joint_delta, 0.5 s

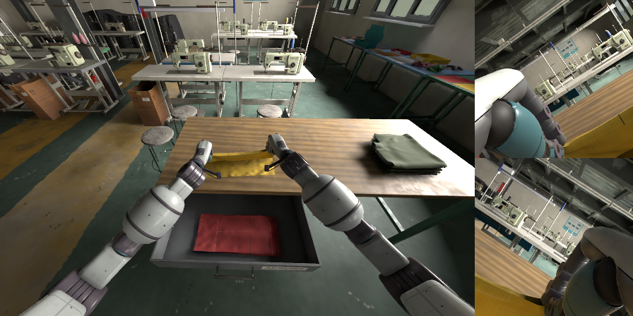R joints 42 34 -33 107 -4 -43 47, 809 -168 917, 59 8 -80, 80 9 60, 0, tips 19 48 153, 30 58 154, 4 60 154. L joints 38 30 -33 111 -16 -51 52, 777 145 907, 61 -1 -80, -80 1 -61, 0, tips 20 -48 153, 30 -60 154, 4 -58 153. Torso joints 501. Base. Head 0 45. Camera 183 0 1472, 71 0 -71, 0 -100 0

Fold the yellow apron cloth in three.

R480498508510478510507500t507538482i498477488m503490494 L483498504509478508508500t506462482i499524488m503509495 B500500500
